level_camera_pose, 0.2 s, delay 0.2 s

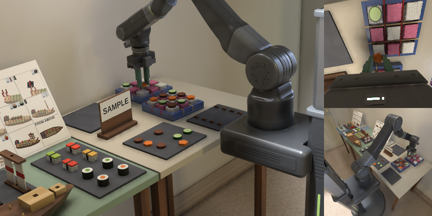R -119 718 2027, 0 100 -1, 72 0 69, 28. Base. Camera 800, -2 38 93, 100 6 0
R470679757500600499572500569028 B500500500

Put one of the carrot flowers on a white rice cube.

R469680760500600500572500570026
